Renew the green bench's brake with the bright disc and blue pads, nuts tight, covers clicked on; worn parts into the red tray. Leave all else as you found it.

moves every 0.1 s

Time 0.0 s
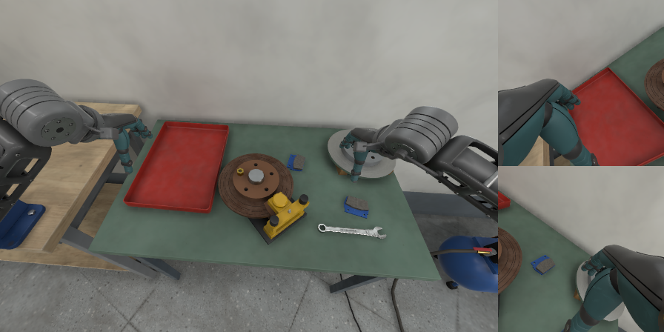C552 R571606339500600500506500600096t515488623i521606624m504606625r487607622e630572247 L434593336500600500493500400096t515512623i521394624m504394625r487393622e376588253

hold
R500498500 L500498500
R500493500e500493500 L500493500e500493500
R500485500e500485500 L500485500e500485500
R500479500e500480500 L500479501e500480500
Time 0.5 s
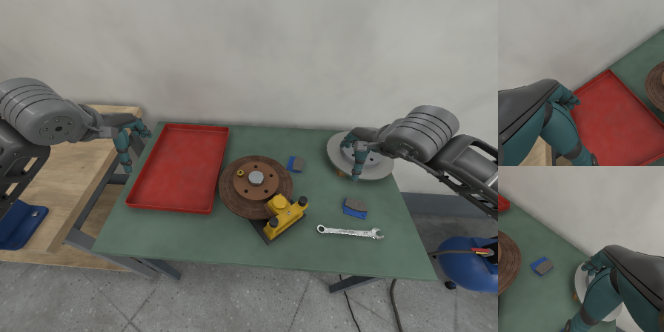C552 R572605339500600500506500600096t515488623i521606624m504606625r487607622e630573247 L434592336500600500493500400096t515512623i521394624m504394625r487393622e377589254

R500475500e500478501 L500475500e501478502
R500476500e500479501 L500476500e501479502
R500479500e500481501 L500480500e501481501
R500481500e500481500 L500481500e500481500
R500483500e500481500 L500482500e500481499
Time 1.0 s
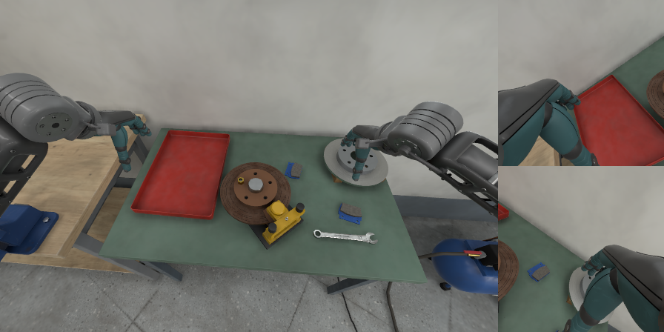C552 R572604339500600500506500600096t515488623i521606624m504606625r487607622e630573247 L434591336500600500493500400096t515512623i521394624m504394625r487393622e377588254

R500481500e500480500 L500481500e500480499
R500479500e500478500 L500479500e500478499
R500478500e500477500 L500478500e500477500
R500478500e500478500 L500478500e500478500
R500479500e500479500 L500479500e500479500
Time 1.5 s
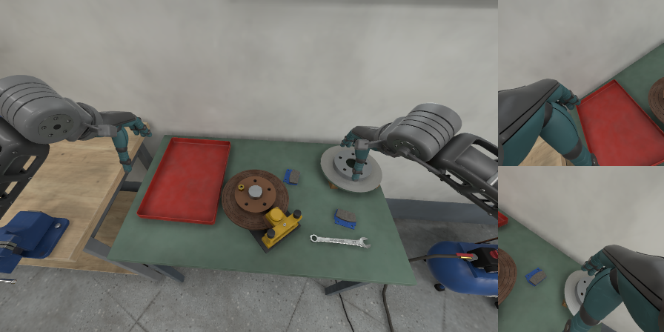C552 R572604339500600500506500600096t515488623i521606624m504606625r487607622e630573247 L434592336500600500493500400096t515512623i521394624m504394625r487393622e377589254

R500484500e500480500 L500484500e499480498
R500491500e500486500 L500491500e499486498
hold
hold
hold
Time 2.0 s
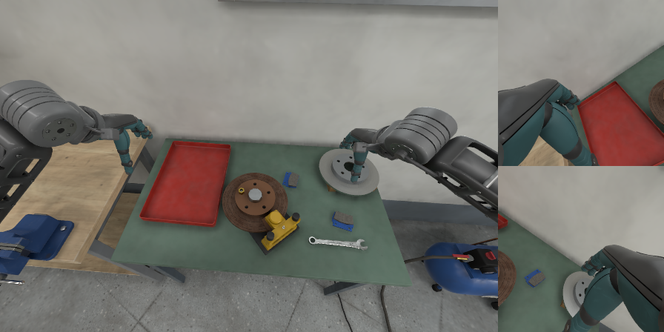C552 R572606339500600499506501600096t515488623i521606624m504606625r487607622e630572247 L434593336500600500493500400096t515512623i521394624m504394625r487393622e376588253

hold
hold
B500502501
B500510505
B500522512
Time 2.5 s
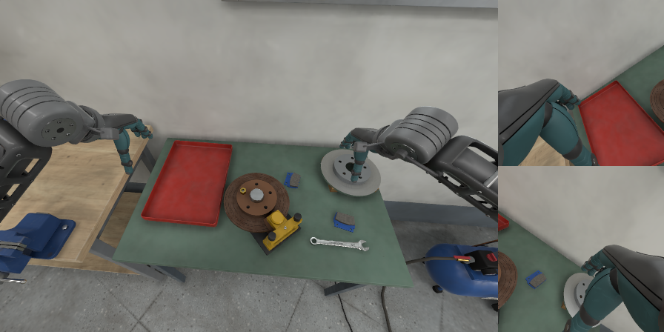C552 R572606339500600500506500600096t515488623i521606624m504606625r487607622e631572246 L435593336500600500493500400096t515512623i521394624m504394625r487393622e377588254

B500535519
B501545524
B503553528
B504559532
B505563534
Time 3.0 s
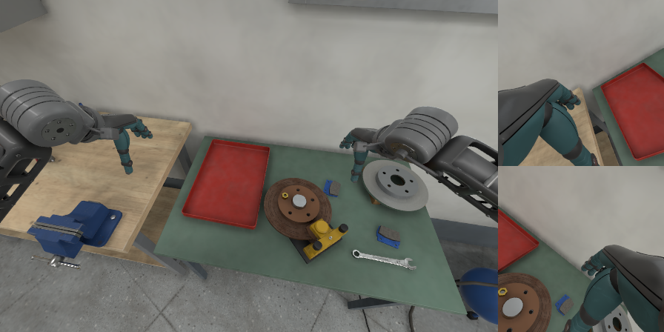C552 R572606339500600500506500600096t515488623i521606624m504606625r487607622e634572244 L434593336500600500493500400096t515512623i521394624m504394625r487393622e381588254

B506564534
B508562534
B510558532
B510551528
B509542523
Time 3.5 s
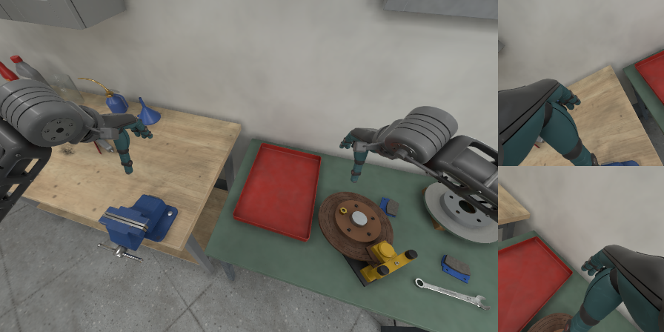C552 R571606339500600499506501600096t515488623i521606624m504606625r487607622e633572245 L434593336500600500493500400096t515512623i521394624m504394625r487393622e380588254

B507532517
B505520511
B502508505
hold
hold
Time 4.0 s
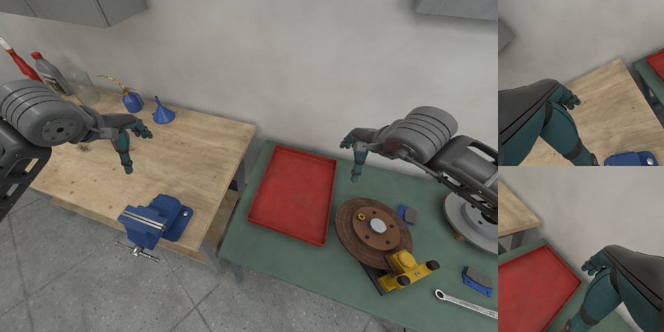C552 R572606339500600499506501600096t515488623i521606624m504606625r487607622e630572247 L435593336500600500493500400096t515512623i521394624m504394625r487393622e376588254

hold
hold
R499500500
hold
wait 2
Rr500499500
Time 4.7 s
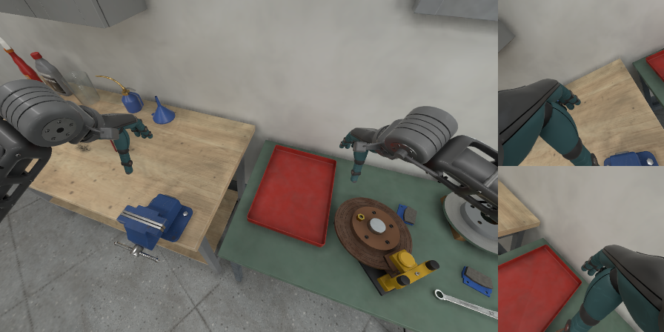C552 R571606339500600500506500600096t515488623i521606624m504606625r487607622e630572247 L434593336500600500493500400096t515512623i521394624m504394625r487393622e376588253

Ri501500500m501500500r500482501
Ri502500500r501452490
Ri502500500m502500500r502438461
Rr502457450
Rr502484462
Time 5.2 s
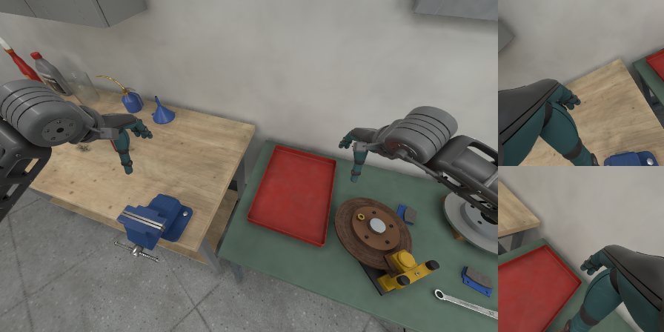C552 R571606339500600500506500600096t515488623i523605624m506606625r489542586e630572247 L434593336500600500493500400096t515512623i521394624m504394625r487393622e376588253

Rr501498481
Rr500500492
hold
R499500500500500501500r500500498
R497501499500501503500
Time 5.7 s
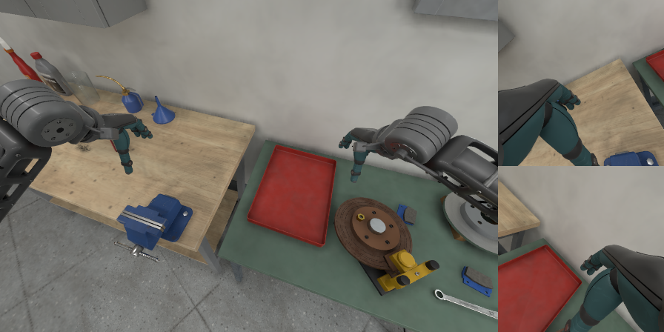C552 R571606339500600500506500600096t515488623i523606624m506606625r490540566e630572247 L434593336500600500493500400096t515512623i521394624m504394625r487393622e376588253

R494502498499502505500
R490502498499502509500
R485502498499503512500
R482502496498504515500
R479501495497505519500
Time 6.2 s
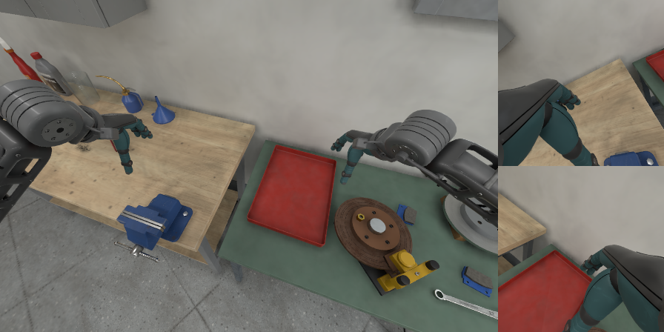C552 R564607338481598498511504599096t515488623i523606624m506606625r490540566e630575246 L434593336500600500493500400096t515512623i521394624m504394625r487393622e376588253

R478500494496507522500
R475497493495508524500
R474494493494509527500
R473491493492511530500
R474487492490512533500e502514493
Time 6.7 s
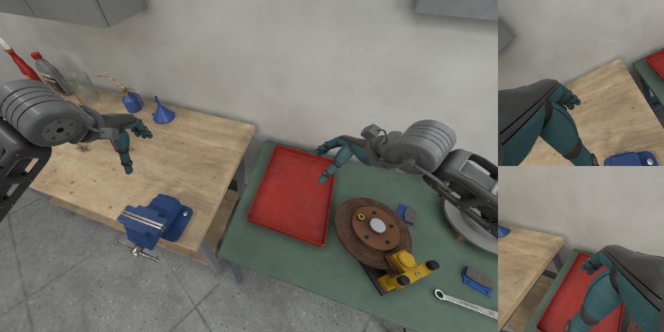C552 R549604334437578495520523595096t515488623i523606624m506606625r490540566e631579243 L434593336500600500493500400096t515512623i521394624m504394625r487393622e376588253

R475483492488513535500e503515491
R478479493485514537500e503515490
R482474494483515539500e503515489
R488471495480515541500e504514487
R494469497477515543500e504515486
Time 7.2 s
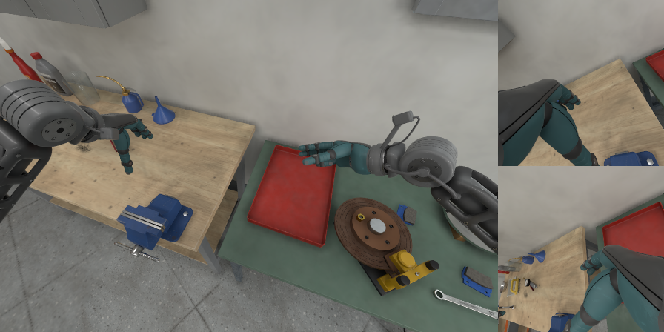C552 R536589330402517503513564576096t515488623i523606624m506606625r490540566e633587238 L434593336500600500493500400096t515512623i521394624m504394625r487393622e376588253

R500468499475515544500e503513487
R507468501472515545500e504514484
R515468503470514547500
R522470505468513549500
R528471508467512552500
